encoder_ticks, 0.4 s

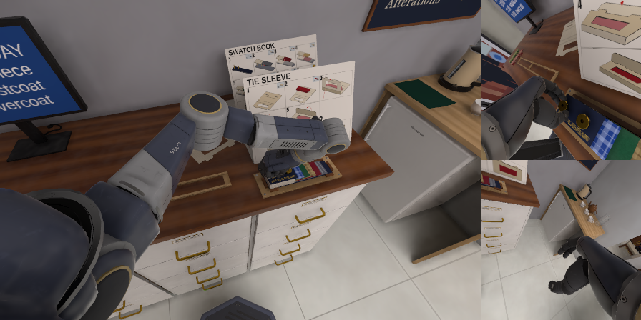R joints 13 104 78 122 -77 -114 -121, 252 -453 238, 0 0 -100, 99 -17 0, 63, tips 15 8 124, 24 85 125, 6 86 125, -10 40 66, -21 39 60. L joints -3 83 -102 55 76 -110 155, 517 69 60, 0 0 -100, 13 -99 0, 18, tips 15 -31 124, 24 -65 125, 6 -64 125, -10 -40 64, -21 -39 57. Torso joints 761. Base. Head 21 50. Camera 107 26 608, 60 23 -77, 36 -93 0
2201,3229,2930,3441,1172,751,677,63,15,8,124,24,85,125,6,86,125,-10,40,66,-21,39,60,2015,2995,888,2678,2912,793,3816,18,15,-31,124,24,-65,125,6,-64,125,-10,-40,64,-21,-39,57,761,0,0,2048,2287,2618

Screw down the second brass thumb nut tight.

2200,3232,2925,3440,1168,749,679,62,15,7,124,24,86,125,7,86,125,-10,40,66,-21,39,60,2099,3057,802,2924,2808,940,3599,3,16,-48,119,23,-56,122,5,-55,121,-10,-40,59,-21,-40,54,758,0,0,2048,2288,2617
